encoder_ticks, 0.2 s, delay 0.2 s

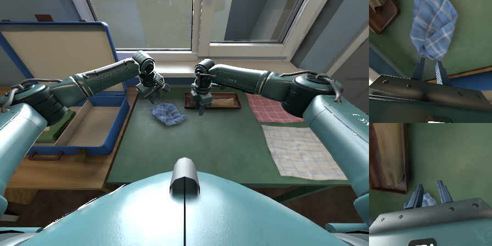R joints 81 15 -93 65 -97 80 -59, 565 -71 820, 5 1 -100, -94 -35 -5, 36. L joints 77 25 -81 72 67 -80 -88, 608 143 851, 25 1 -97, -69 70 -17, 28. Torso joints 341. Base. Head 0 50. Camera 107 0 1265, 65 0 -76, 0 -100 0
2975,2217,994,2785,941,2960,1372,36,2928,2334,1129,2867,2811,1135,1049,28,341,0,0,2048,2049,2614

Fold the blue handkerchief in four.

2976,2225,994,2786,950,2966,1302,36,2940,2321,1093,2855,2825,1159,883,28,342,0,0,2048,2049,2614
